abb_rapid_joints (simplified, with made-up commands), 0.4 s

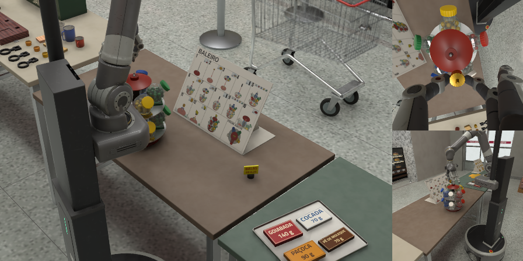R joints -17 19 50 114 -32 65 -116, 276 410 368, -3 2 -100, -99 12 3, 28, tips 0 -28 175, 30 102 174, 0 24 177, -30 95 176. Torso joints 892. Base. Camera -460 -1587 1493, 38 72 -58, 88 -47 -1
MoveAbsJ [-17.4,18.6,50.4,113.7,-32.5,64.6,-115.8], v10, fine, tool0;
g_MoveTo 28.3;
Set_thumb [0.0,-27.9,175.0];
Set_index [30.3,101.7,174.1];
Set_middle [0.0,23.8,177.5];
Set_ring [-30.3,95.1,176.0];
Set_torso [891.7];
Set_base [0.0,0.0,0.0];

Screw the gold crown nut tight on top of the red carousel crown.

MoveAbsJ [-7.1,12.6,54.8,117.7,-28.4,66.3,-139.1], v150, fine, tool0;
g_MoveTo 13.4;
Set_thumb [0.0,-4.8,166.2];
Set_index [30.3,107.6,169.8];
Set_middle [0.0,-10.0,161.7];
Set_ring [-30.3,94.7,176.1];
